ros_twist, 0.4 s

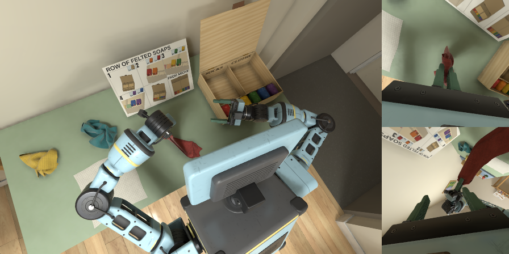R 463 -141 1080, 51 86 0, -61 36 -70, 80. L 495 97 1052, 15 -11 -98, 22 -96 14, 8. Base. Camera 268 181 1868, 21 -23 -95, -49 -87 10

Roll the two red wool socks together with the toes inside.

right_twist: {linear: {x: 0.000, y: 0.000, z: 0.000}, angular: {x: 0.00, y: 0.00, z: 0.00}}
right_gripper: {position: 0.080}
left_twist: {linear: {x: 0.046, y: -0.054, z: 0.159}, angular: {x: -0.37, y: -0.26, z: 0.38}}
left_gripper: {position: 0.006}
cmd_vel: {linear: {x: 0.000, y: 0.000}, angular: {z: 0.000}}
